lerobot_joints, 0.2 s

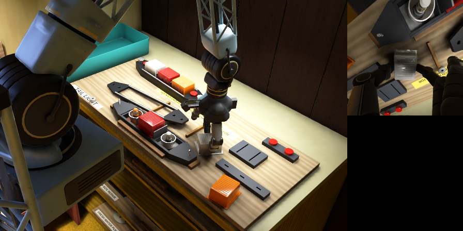R joints 9 41 -1 125 12 13 -70, 575 -79 59, 3 3 -100, 66 75 4, 50, tips 0 -38 176, 30 111 168, 0 35 178, -30 110 169. Torso joints 637. Base. Camera -221 -559 827, 63 50 -60, 64 -76 4
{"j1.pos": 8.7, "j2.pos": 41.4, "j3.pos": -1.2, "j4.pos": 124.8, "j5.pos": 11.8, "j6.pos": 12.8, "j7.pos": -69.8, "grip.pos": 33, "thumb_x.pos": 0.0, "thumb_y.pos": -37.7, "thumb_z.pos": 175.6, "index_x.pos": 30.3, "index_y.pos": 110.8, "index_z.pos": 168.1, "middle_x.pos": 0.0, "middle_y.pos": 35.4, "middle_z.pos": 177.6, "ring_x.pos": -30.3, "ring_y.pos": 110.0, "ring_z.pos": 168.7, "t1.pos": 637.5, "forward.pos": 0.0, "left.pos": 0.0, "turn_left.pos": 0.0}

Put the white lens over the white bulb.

{"j1.pos": 8.6, "j2.pos": 40.9, "j3.pos": -1.3, "j4.pos": 125.0, "j5.pos": 11.8, "j6.pos": 13.1, "j7.pos": -69.5, "grip.pos": 23, "thumb_x.pos": 0.0, "thumb_y.pos": -23.3, "thumb_z.pos": 172.6, "index_x.pos": 30.3, "index_y.pos": 103.9, "index_z.pos": 172.3, "middle_x.pos": 0.0, "middle_y.pos": 14.2, "middle_z.pos": 172.5, "ring_x.pos": -30.3, "ring_y.pos": 105.5, "ring_z.pos": 171.7, "t1.pos": 637.4, "forward.pos": 0.1, "left.pos": 0.0, "turn_left.pos": 0.0}
